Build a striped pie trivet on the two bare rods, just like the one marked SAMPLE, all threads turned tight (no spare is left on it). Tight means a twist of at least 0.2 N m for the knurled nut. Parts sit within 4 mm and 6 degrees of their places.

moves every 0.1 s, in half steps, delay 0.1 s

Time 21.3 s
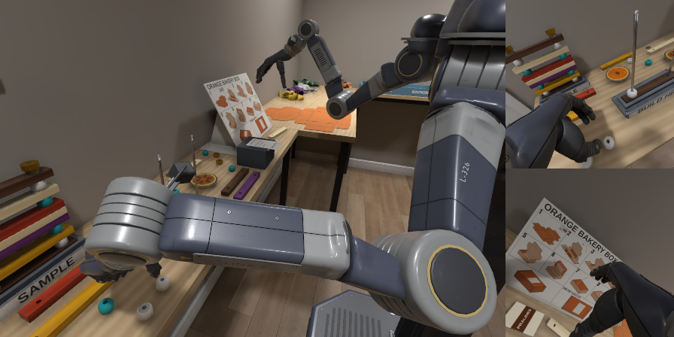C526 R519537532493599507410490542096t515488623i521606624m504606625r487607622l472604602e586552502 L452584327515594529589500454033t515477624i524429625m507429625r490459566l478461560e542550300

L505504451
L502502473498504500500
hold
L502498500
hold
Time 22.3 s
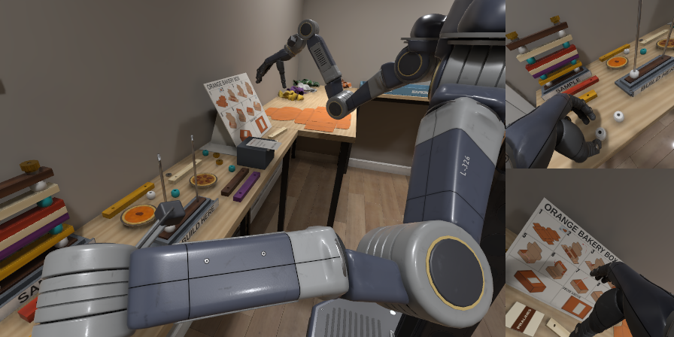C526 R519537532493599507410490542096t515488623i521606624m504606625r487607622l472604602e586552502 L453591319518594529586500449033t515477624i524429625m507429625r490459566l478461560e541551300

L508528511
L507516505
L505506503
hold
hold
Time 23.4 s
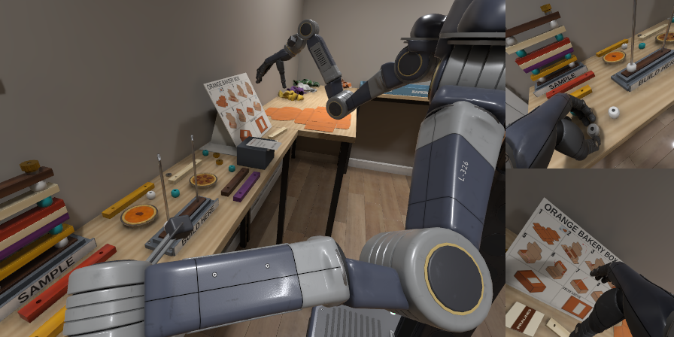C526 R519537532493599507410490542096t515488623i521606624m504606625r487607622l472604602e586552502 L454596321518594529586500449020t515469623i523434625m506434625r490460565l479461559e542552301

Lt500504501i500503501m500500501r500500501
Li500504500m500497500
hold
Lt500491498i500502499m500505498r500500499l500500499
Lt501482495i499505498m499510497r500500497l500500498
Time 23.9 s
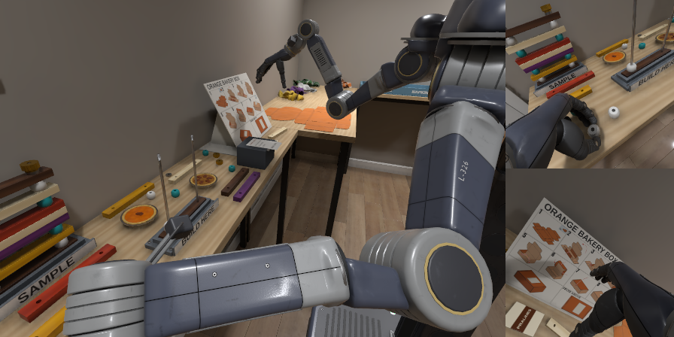C526 R519537532493599507410490542096t515488623i521606624m504606625r487607622l472604602e586552502 L454596321518594529586500449021t515472624i524438625m506435625r490460566l479461559e542552301

Lt502480494i499507497m499511496l500500497
Lt502487497m500507498r500500497
L505490505r500500497l501499497
L508476513r500500497
L514456526t501487496r500500497l501499498
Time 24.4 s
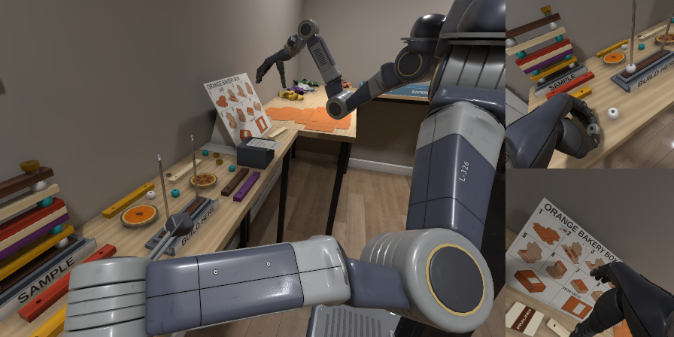C526 R519537532493599507410490542096t515488623i521606624m504606625r487607622l472604602e586552502 L455593322518594529586500449016t515469624i524438624m506438625r490460561l479460555e543552300

L522432541r500500497l500500498
L530420554
L533416560t502484495i498508498m499508497r500499497l500500498e510494488
L534418562502500500500t502482494i498509497m499509496l500499498e504488487
L532418562t503480493i498510497m499510496
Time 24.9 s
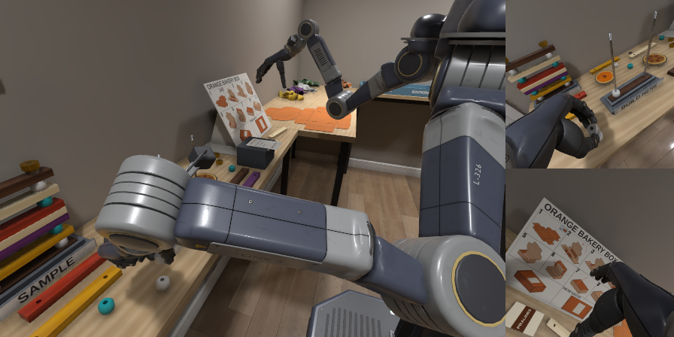C526 R519537532493599507410490542096t515488623i521606624m504606625r487607622l472604602e586552502 L462573336517594529586500449015t515469624i524438625m506438625r490459557l479460552e547552297

L532422566r499499499l500499499
L531424568l500499499
L527426573t502481493r500498499
L522430578e464470503
L513438583e455464509
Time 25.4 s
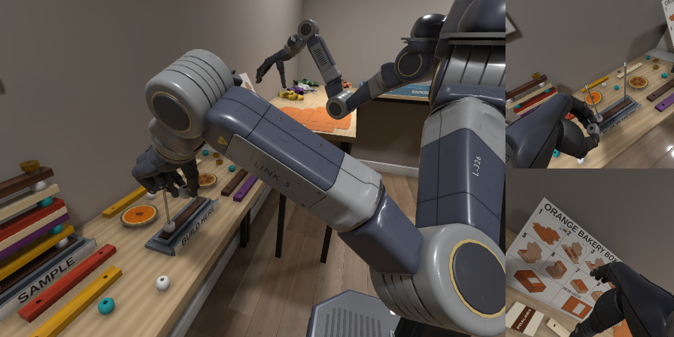C526 R519537532493599507410490542096t515488623i521606624m504606625r487607622l472604602e586552502 L469553355517594529586500449015t515468624i524438625m505438625r490457556l478458551e541547297

L501446589t501485495i498509497m501508496e446464520
L490452593t501488496i499508497m501506497e438462532
L478460594e435460540
L471468589i499507498
L472472583
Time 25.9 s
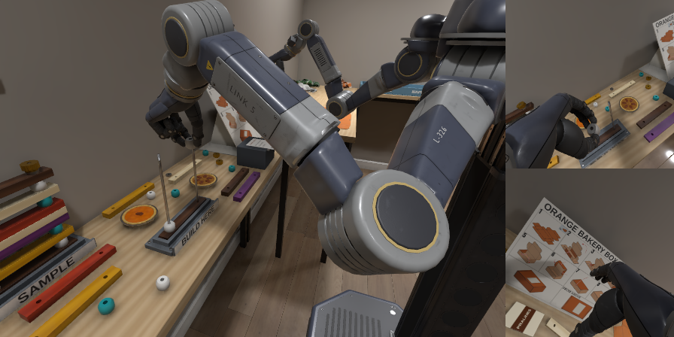C526 R519537532493599507410490542096t515488623i521606624m504606625r487607622l472604602e586552502 L465541380518594529586500449016t515469624i524438625m506438624r490457556l478458551e526536306

L478478568
L487486545
L495492523
hold
hold
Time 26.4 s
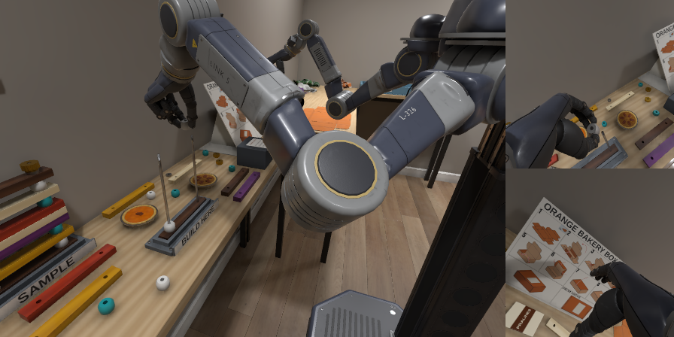C526 R519537532493599507410490542096t515488623i521606624m504606625r487607622l472604602e586552502 L461538391518594529586500449016t515469624i524438625m506438624r490457556l478458551e519532313

L502498498
hold
L505500503498500502500
L509502509495500505500
L512504512491500507500
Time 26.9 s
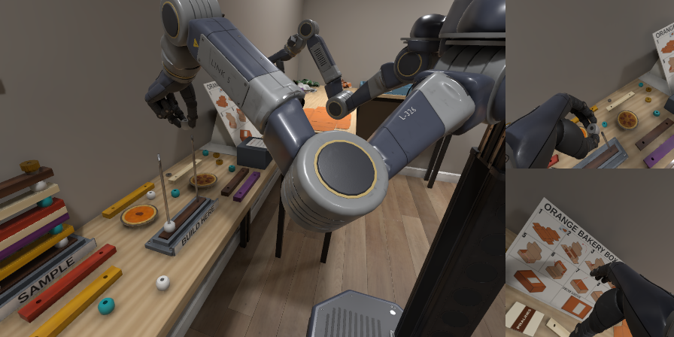C526 R519537532493599507410490542096t515488623i521606624m504606625r487607622l472604602e586552502 L462538392516595528586501449016t515469624i524438625m506438624r490457556l478458551e519532313

L512506514489500510500
L510508513491500509500
L507508507493500505500
L504512501496500503500
L504514499
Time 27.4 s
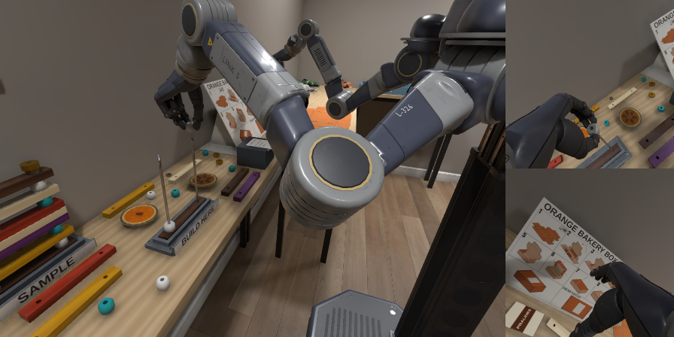C526 R519537532493599507410490542096t515488623i521606624m504606625r487607622l472604602e586552502 L463541395510597521586502449016t515469624i524438625m506438624r490457556l478458551e518532313

L504514499e504504497
L502512500
L502510498
hold
hold
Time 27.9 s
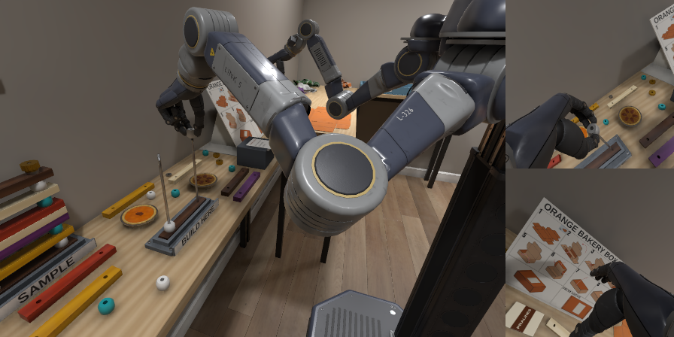C526 R519537532493599507410490542096t515488623i521606624m504606625r487607622l472604602e586552502 L463544395510597521586503449016t515469624i524438625m506438624r490457556l478458551e519533313

hold
L502514500
L502532500
L502554500
L502574500
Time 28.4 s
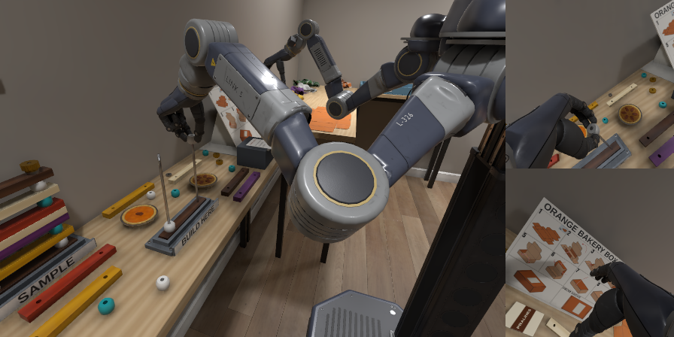C526 R519537532493599507410490542096t515488623i521606624m504606625r487607622l472604602e586552502 L463551395510597521586502449016t515469624i524438625m506438624r490457556l478458551e521538313

L502584498e524544498
L504586497e526542498
L504586497e527542502
L502584500e525542506
L502576500e521536507
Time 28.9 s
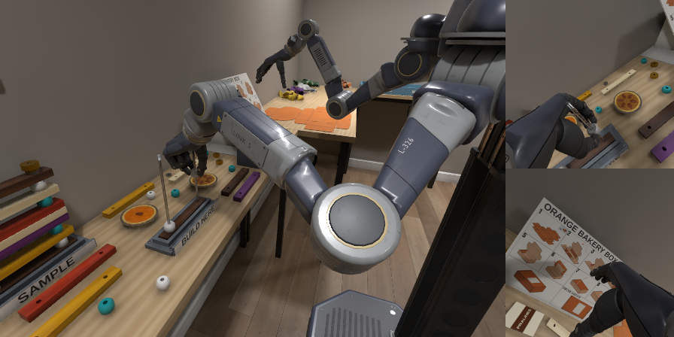C526 R519537532493599507410490542096t515488623i521606624m504606625r487607622l472604602e586552502 L463575395510597521586502449016t515469624i524438625m506438624r490457556l478458551e529550312

L502566500
L502552500
L502542500
L502526500
L502516498
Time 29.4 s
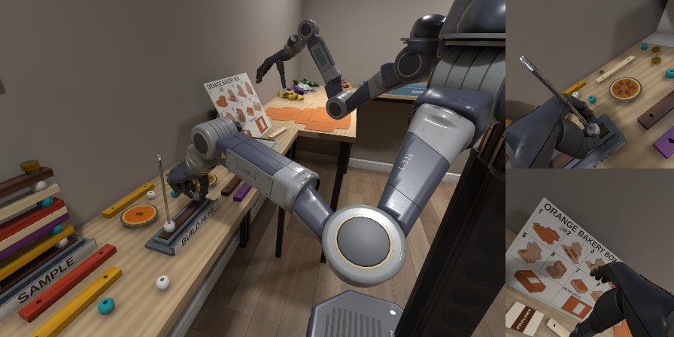C526 R519537532493599507410490542096t515488623i521606624m504606625r487607622l472604602e586552502 L463588395510597521586503449016t515469624i524438625m506438624r490457556l478458551e533556314

hold
hold
L502500500
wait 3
Lt501494499i499504499m500504499
Lt501500500i500501500m500501500
Lt500501500i500498500m500498500
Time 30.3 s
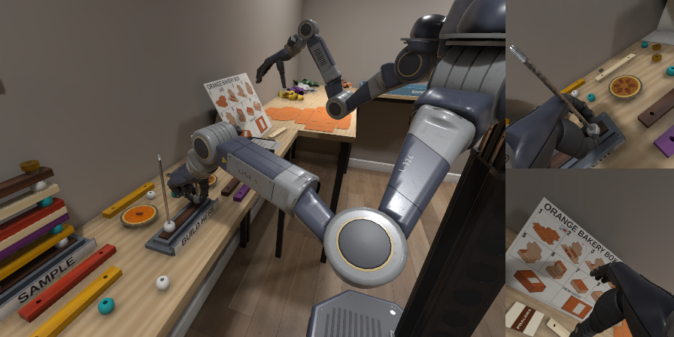C526 R519537532493599507410490542096t515488623i521606624m504606625r487607622l472604602e586552502 L463589395510597521586503449017t515470624i524438625m506438625r490457556l478458551e534557314

Lt500502500i500497500m500497500
Lt500503500i500496500m500496500
Lt500507500i500493500m500493500r500501502l500501501
Lm500493500r500503503l501502505
Li500495500r500502506l500501504
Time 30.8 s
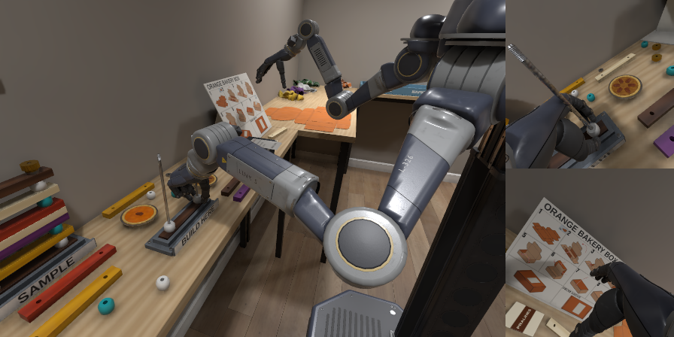C526 R519537532493599507410490542096t515488623i521606624m504606625r487607622l472604602e586552502 L463589395510597521586502449031t515476624i524430625m506430625r490459558l478460552e534557314

Lt500502500r500501504l501502504
Ll500501504
L499488496498500500500r500500502l501501504
L496472488496498503500
L489448483494498503500r500500502
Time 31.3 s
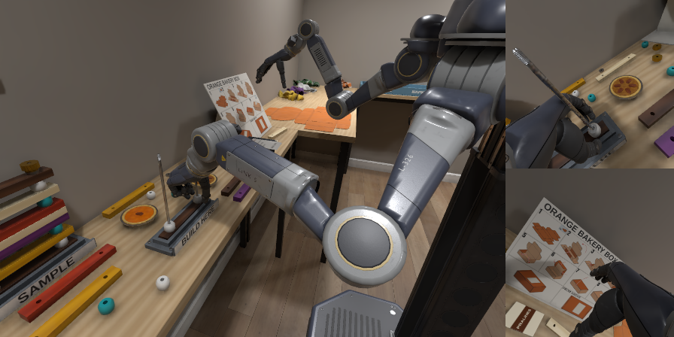C526 R519537532493599507410490542096t515488623i521606624m504606625r487607622l472604602e586552502 L463587394509598520586502449035t515478624i524428625m506428625r490460563l479461559e533556314

L479422479490496503500r500500502e464450491
L469406482489496506500e453434497
L462402488489496506500r500500502e448428506
L454404491489496506500e448428516
L448406492489496506500e451426522
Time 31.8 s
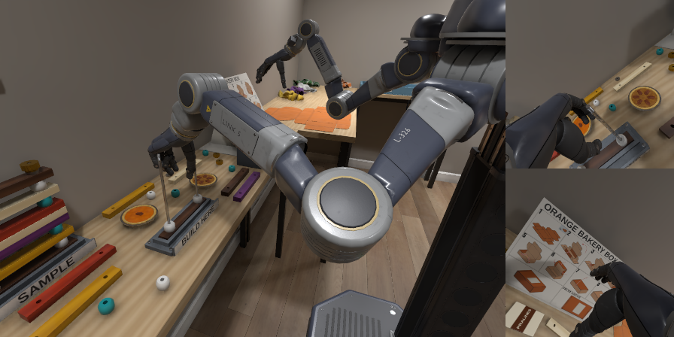C526 R519537532493599507410490542096t515488623i521606624m504606625r487607622l472604602e586552502 L453563389504599510588502452035t515478624i524428625m506428625r491460565l479461559e521539314

L445418482489494506500
L440436467489494506500
L444464448489496506500
L451496429489496506500
L463526417489496506500e511502480
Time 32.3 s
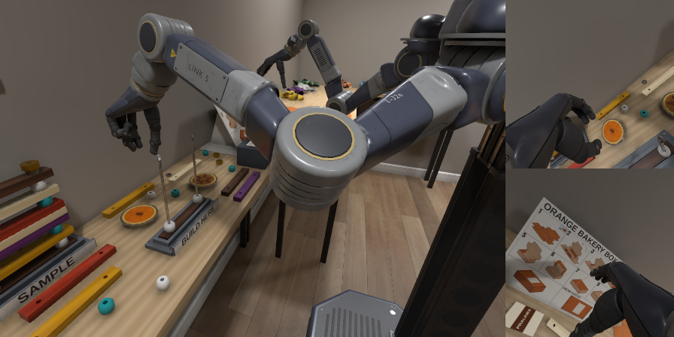C526 R519537532493599507410490542096t515488623i521606624m504606625r487607622l472604602e586552502 L437550378499600500590501456035t515478624i524428625m506428625r491460566l479461559e515527316

L474546411489496506500e520514471
L483558414489494506500e524522470
L489566417488494504500
L492568418488496504500
L492570420492498503500
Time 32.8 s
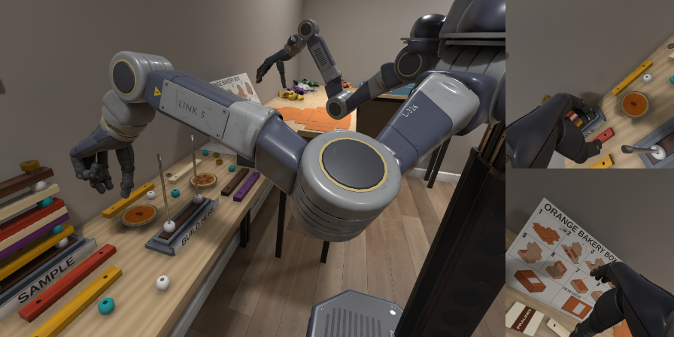C526 R519537532493599507410490542096t515488623i521606624m504606625r487607622l472604602e586552502 L432566354496599489592500460035t515478624i524428625m506428625r491460566l479461559e522533308

L492568420496498503500
L490566419
L488558419e517516489
L484548422
L486534433
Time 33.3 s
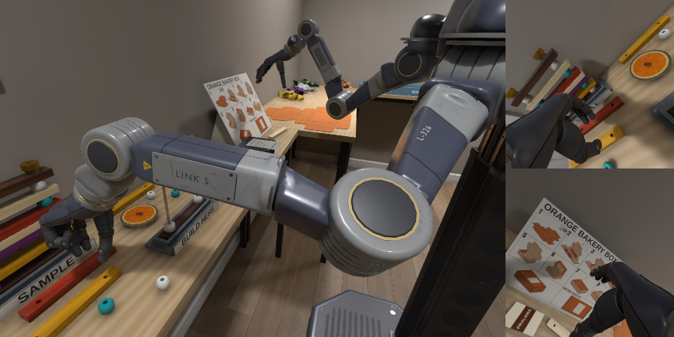C526 R519537532493599507410490542096t515488623i521606624m504606625r487607622l472604602e586552502 L428583332495599487592500460035t515478624i524428625m506428625r491460566l479461559e528540305

L489518455
L494506475
hold
hold
hold
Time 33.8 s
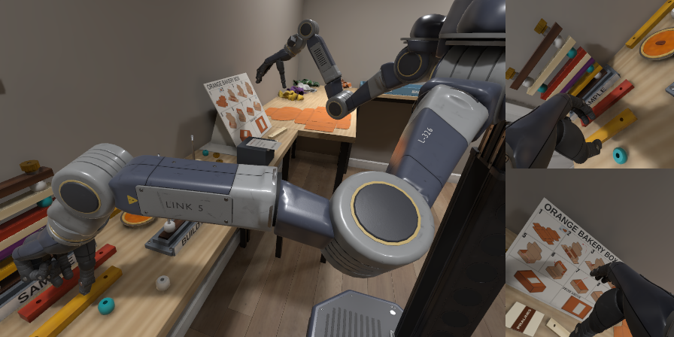C526 R519537532493599507410490542096t515488623i521606624m504606625r487607622l472604602e586552502 L426586326495599487592500461035t515478624i524428625m506428625r491460566l479461559e528540305

L502498500
L502506500
L500520498
L499534496
L499540496
L501536496
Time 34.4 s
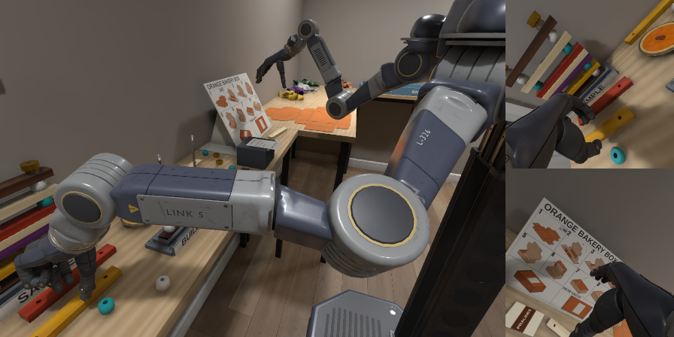C526 R519537532493599507410490542096t515488623i521606624m504606625r487607622l472604602e586552502 L425591325495599487592500461035t515478624i524428625m506428625r491460566l479461559e528543307

L502522498
L502512498
hold
hold
hold
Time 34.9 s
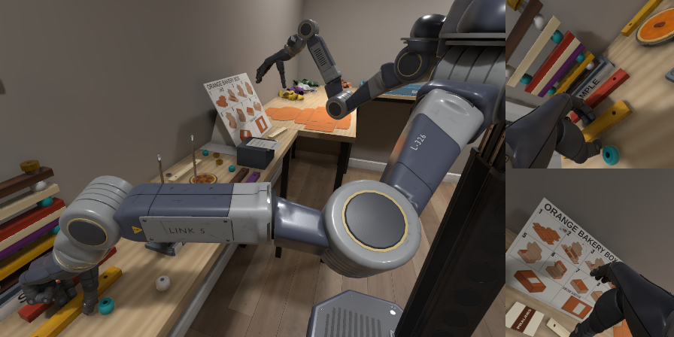C526 R519537532493599507410490542096t515488623i521606624m504606625r487607622l472604602e586552502 L425596325495599487592500460035t515478624i524428625m506428625r491460566l479461559e528544308

Lt500492500i500507500m500507500
Lt500489500i500511500m500511500
Lt500489500i500511500m500511500
Lt500497500i499501500m500501500
Lt501484495i498505498m499505497r499500498l500499499
Lt503471488i498511495m499511494r500500497l500500497
